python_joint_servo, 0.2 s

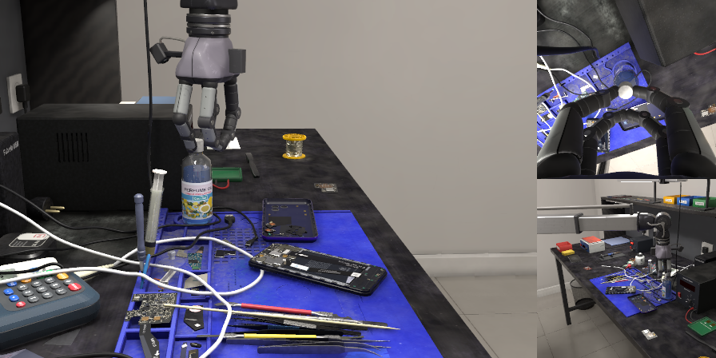R joints -52 247 234 0 -89 79, 637 763 902, 1 2 -100, 90 -44 0, 13, tips 19 -15 143, 18 14 143, -18 5 140, -18 -5 140. Torso joints 816. Camera -198 742 1087, 96 -7 -27, -7 -100 1
arm.servo_j([-0.914, 0.247, 0.234, 0.004, -1.555, 1.372])
arm.gripper.move(0.013)
arm.move_thumb(0.019, -0.015, 0.143)
arm.move_index(0.018, 0.014, 0.143)
arm.move_middle(-0.018, 0.005, 0.140)
arm.move_ring(-0.018, -0.005, 0.140)
torso.move(0.816)

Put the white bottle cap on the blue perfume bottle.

arm.servo_j([-0.922, 0.246, 0.234, 0.000, -1.555, 1.666])
arm.gripper.move(0.000)
arm.move_thumb(0.018, 0.010, 0.131)
arm.move_index(0.018, -0.023, 0.120)
arm.move_middle(-0.018, -0.020, 0.123)
arm.move_ring(-0.018, 0.020, 0.123)
